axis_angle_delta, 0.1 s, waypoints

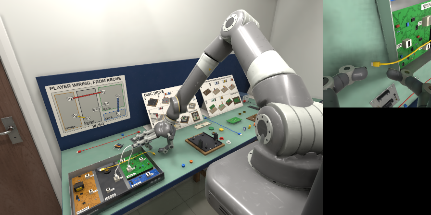R 572 111 852, 15 45 -88, 27 84 47, 36, tips 0 -30 157, 30 124 157, 0 28 160, -30 124 157. Base. Camera -79 402 1380, 82 -44 -37, -49 -87 -5

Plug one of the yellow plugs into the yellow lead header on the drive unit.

position: 0.0 0.0 3.6; rotation: -0.77 -0.39 -0.51 0.2; gripper: 3.6; thumb: 0.0 0.0 0.1; index: 0.0 0.0 0.0; middle: 0.0 0.1 0.0; ring: 0.0 0.0 0.0
